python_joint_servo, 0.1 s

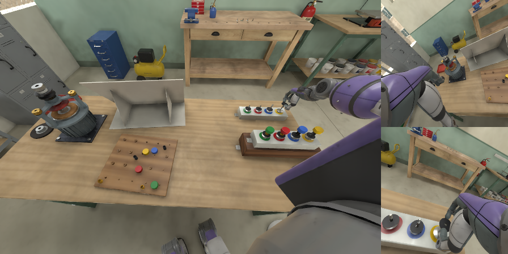R joints 23 81 -22 58 99 -27 10, 402 -697 90, 11 12 -99, 75 -66 0, 14, tips 17 26 106, 17 68 108, 6 44 68, -10 41 60. L joints 81 116 -31 128 105 -68 23, 339 382 429, 0 0 -100, -100 0 0, 96, tips 15 12 123, 21 -106 124, 4 -106 125, -12 -107 122. Torso joints 451. Base. Head -24 53. Camera 145 -30 568, 55 -25 -80, -41 -91 0
right.servo_j([0.396, 1.416, -0.392, 1.005, 1.724, -0.478, 0.175])
right.gripper.move(0.014)
right.move_thumb(0.017, 0.026, 0.106)
right.move_index(0.017, 0.068, 0.108)
right.move_middle(0.006, 0.044, 0.068)
right.move_ring(-0.010, 0.041, 0.060)
left.servo_j([1.405, 2.032, -0.537, 2.227, 1.840, -1.194, 0.406])
left.gripper.move(0.096)
left.move_thumb(0.015, 0.012, 0.123)
left.move_index(0.021, -0.106, 0.124)
left.move_middle(0.004, -0.106, 0.125)
left.move_ring(-0.012, -0.107, 0.122)
torso.move(0.451)
base.move(0.000, 0.000, 0.000)
head.move(-0.420, 0.926)

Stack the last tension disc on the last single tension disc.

right.servo_j([0.410, 1.401, -0.392, 0.991, 1.714, -0.483, 0.166])
right.gripper.move(0.000)
right.move_thumb(0.017, 0.030, 0.105)
right.move_index(0.018, 0.064, 0.107)
right.move_ring(-0.010, 0.041, 0.059)
head.move(-0.423, 0.926)
